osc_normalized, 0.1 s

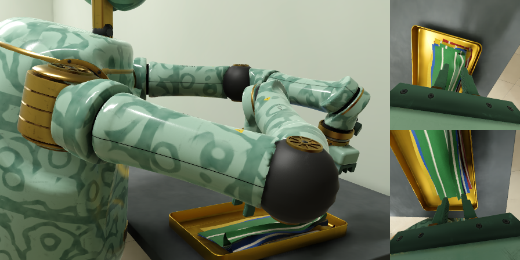R 392 -43 101, -11 22 -97, 42 -87 -25, 29. L 566 41 102, -10 23 -97, 42 -87 -25, 28. Base. Camera 247 -804 400, 6 98 -20, 100 -6 3

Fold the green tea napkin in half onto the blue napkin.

[-0.004, 0.006, 0.021, -0.033, -0.018, 0.000, 0.48, -0.003, 0.006, 0.021, -0.035, -0.020, -0.001, 0.49, 0.000, 0.000, 0.000]
